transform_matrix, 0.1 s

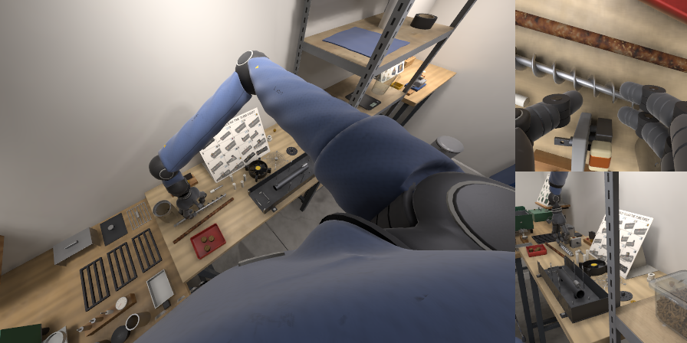R 572 111 901, 8 -1 -100, -48 87 -5, 40, tips 0 -32 177, 15 30 178, -15 31 178. Base. Head -24 55. Camera 124 -32 1728, 52 -23 -82, -41 -91 0
matrix: -0.872 -0.483 0.082 0.572 -0.485 0.874 -0.008 0.111 -0.068 -0.046 -0.997 0.901; gripper: 0.040; thumb: 0.000 -0.032 0.177; index: 0.015 0.030 0.178; middle: -0.015 0.031 0.178
base: 0.000 0.000 0.000
head: -0.417 0.957

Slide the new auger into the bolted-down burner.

matrix: -0.718 -0.694 0.061 0.575 -0.694 0.720 0.011 0.102 -0.052 -0.034 -0.998 0.907; gripper: 0.035; thumb: 0.000 -0.030 0.176; index: 0.015 0.028 0.178; middle: -0.015 0.027 0.177
